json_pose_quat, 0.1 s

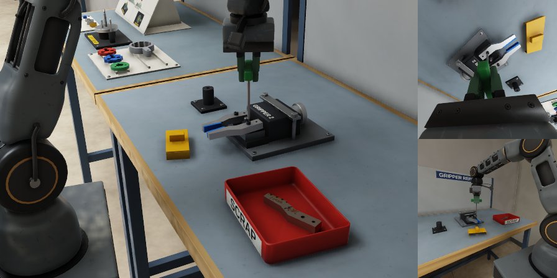R 487 163 167, 0 -1 -100, -94 34 -1, 15. Base. Camera 177 -724 509, 22 86 -46, 96 -26 -3
{"arm": {"position": [0.487, 0.163, 0.167], "rotation": [0.001, 0.573, -0.820, 0.004], "gripper": 0.015}, "base": [0.000, 0.000, 0.000]}

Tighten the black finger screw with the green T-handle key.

{"arm": {"position": [0.486, 0.162, 0.166], "rotation": [-0.001, 0.764, -0.646, 0.004], "gripper": 0.000}}
